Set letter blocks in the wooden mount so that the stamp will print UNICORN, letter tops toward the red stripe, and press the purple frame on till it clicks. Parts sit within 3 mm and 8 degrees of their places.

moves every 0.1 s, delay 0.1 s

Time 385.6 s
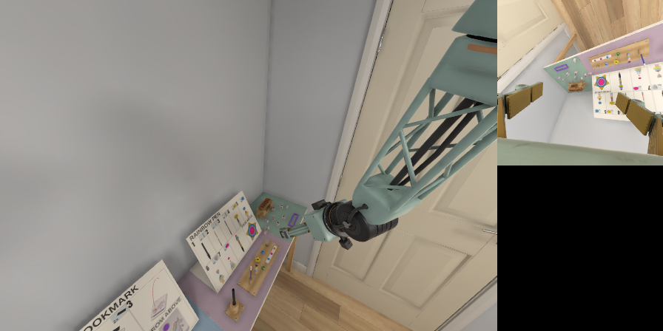C527 R556629377488574566408517464176e561458274

hold
B500505500
B500517500
B500532500
B499543500
B499548500
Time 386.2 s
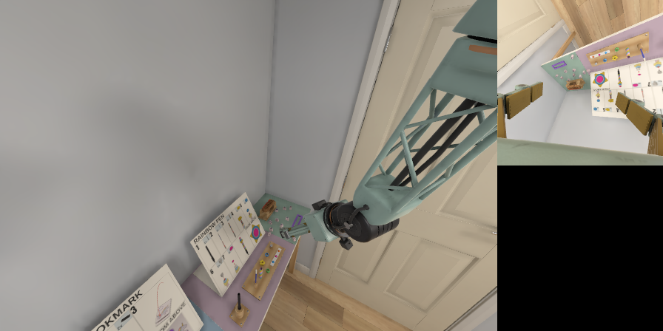C527 R556629377487574566408517464176e561458274

B500546500
B500538500
B500524500
hold
hold
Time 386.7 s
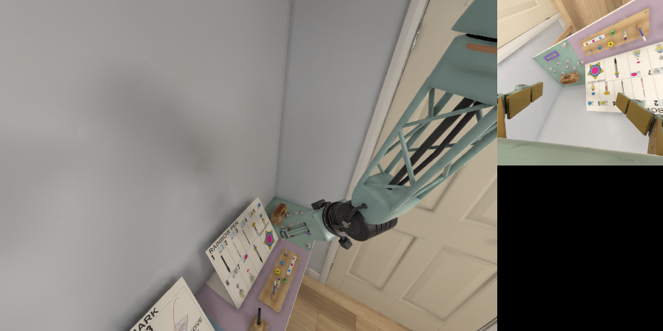C527 R556629377488574566408517464176e561458274

hold
hold
hold
hold
hold
R502503505
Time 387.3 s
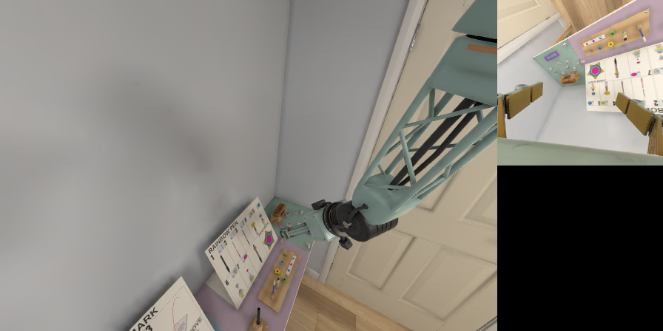C527 R556629377488574566408517464176e561458274

R505508512499501501500
R510518527498503502500
R515526541498504503500
R518532550498505504500
R520533553498505504500
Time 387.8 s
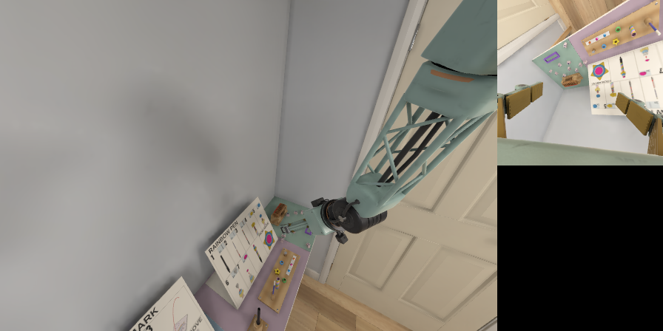C527 R560636388488575565407513467176e564464286

R520533553499505503500
R521534554500505502500
R520533553500506502500
R519533552501506502500
R517533547501505502500
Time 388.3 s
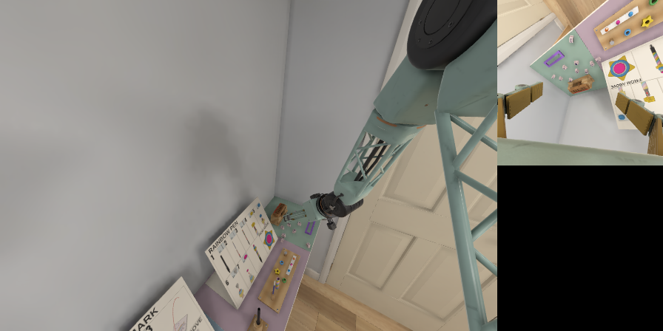C527 R571657419488578562403505476176e573487318

R515533539501504502500
R509533523501503501500
R503533510500502500500
R500532503499501500500
R500533501498500500500
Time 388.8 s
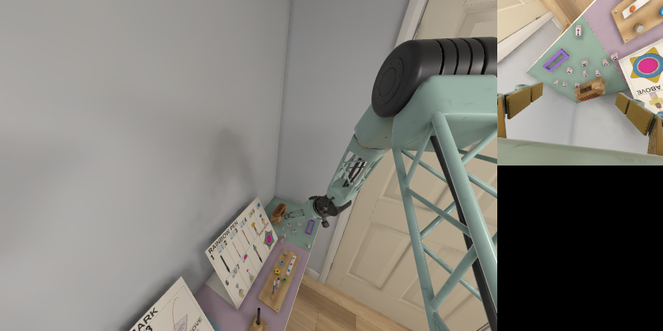C527 R576675433489579560402501480176e577504333

R500533499498500500500
R500529500498500500500
R500519500
R500511500
R500504499500501500500
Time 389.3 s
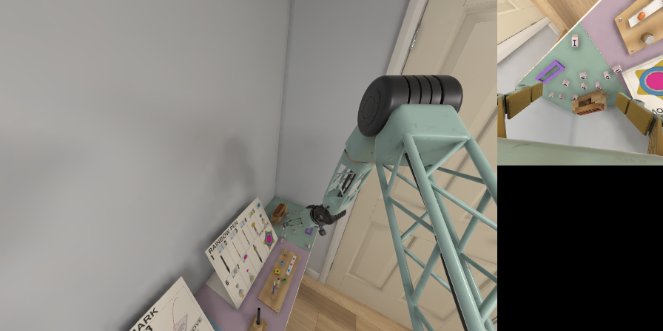C527 R576689433488581558402500480176e578512340

hold
hold
hold
R499500501500499500460
R497500502499498501460
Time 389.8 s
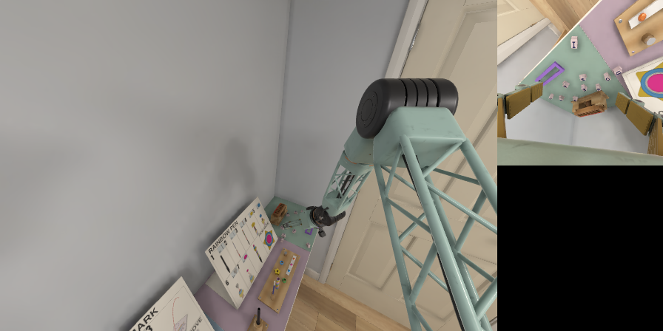C527 R576690433488581558402500480176e578513340

R495500504498496502460
R493500505498494502460
R492500506497493501460
R490500506496492500460
R490500506495492498460
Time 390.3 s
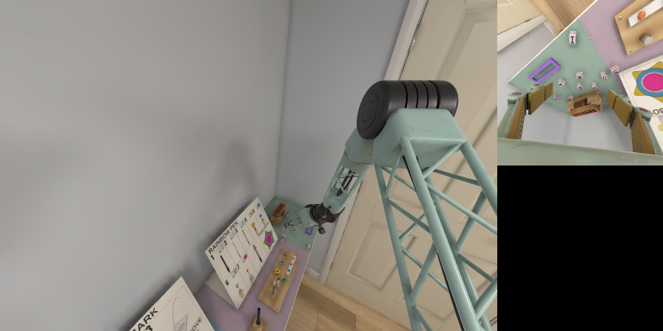C527 R573690436482583553404497471132e578514341

R491501506495492496460
R491500507496492495460
R491500507497492495460
R490500507497492495460
R490500508497493495460
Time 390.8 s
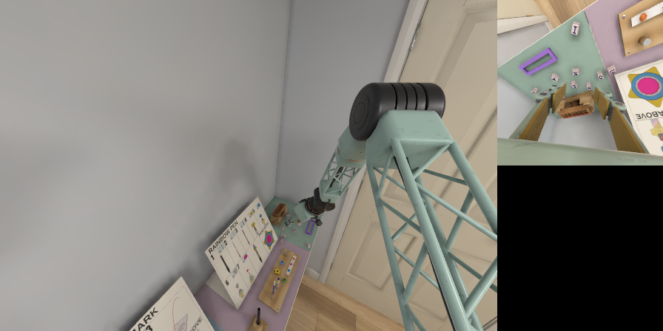C527 R568690439481588544409501458068e575515342

R490500507497493495500
R491500507497492495500
R491500507497492496500
R490500507496492497500
R490499507494492497500
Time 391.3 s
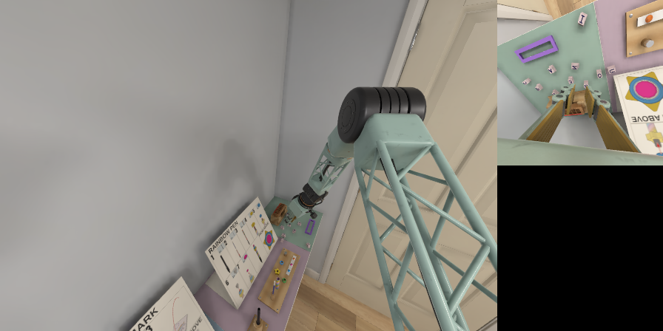C527 R563691443483592536417506445028e569517344

R491500507492492497500
R491501507490491496500
R491502506489491494500
R491508506487492491500
R492514505485493488500
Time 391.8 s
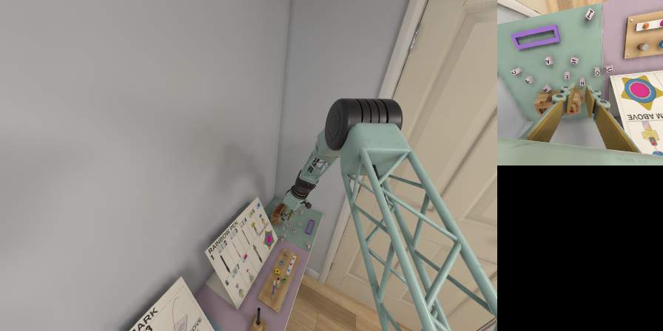C527 R557691447486598516428501430028e562527351

R494522505488495489500
R497524503493498491500
R499519501497499495500
R498512500
R499504500
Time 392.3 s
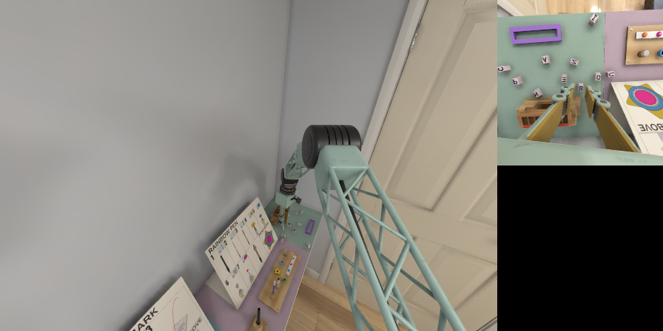C527 R556700448499600499433499426028e555540358

hold
hold
hold
R499504499
R499509499
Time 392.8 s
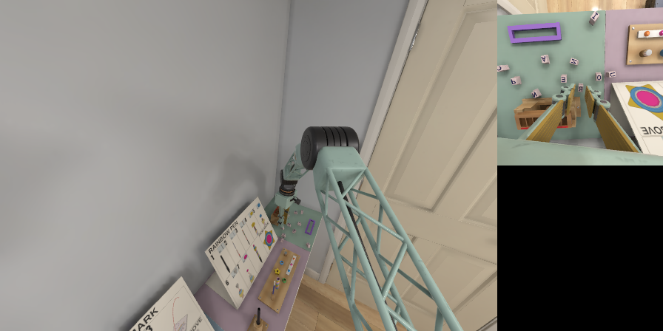C527 R555701448500600500433500426028e554541359

R499512500
R500512500
R500509500
R500505500
hold
